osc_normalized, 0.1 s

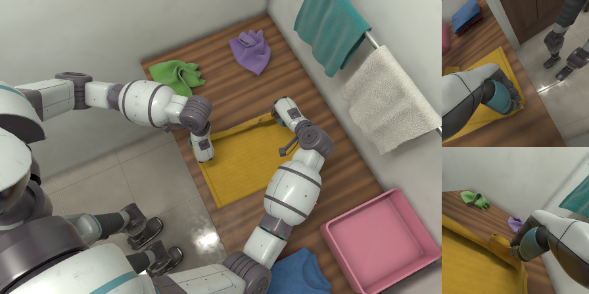R 740 3 96, 11 35 -93, 29 89 37, 0, tips 21 46 154, 29 64 155, 6 59 154. L 440 92 46, 6 42 -90, 15 89 43, 0, tips 20 -47 153, 29 -64 155, 5 -60 154. Base. Camera 280 -268 1148, 20 26 -94, 80 -60 0

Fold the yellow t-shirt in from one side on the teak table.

[-0.013, -0.055, -0.037, 0.044, -0.018, -0.001, 1.00, 0.000, 0.000, 0.000, 0.000, 0.000, 0.000, 0.000, 0.000, 0.000, -0.004, -0.020, -0.010, 0.048, -0.004, -0.002, 1.00, 0.000, 0.000, 0.000, 0.000, 0.000, 0.000, 0.000, 0.000, 0.000, 0.000, 0.000, 0.000]
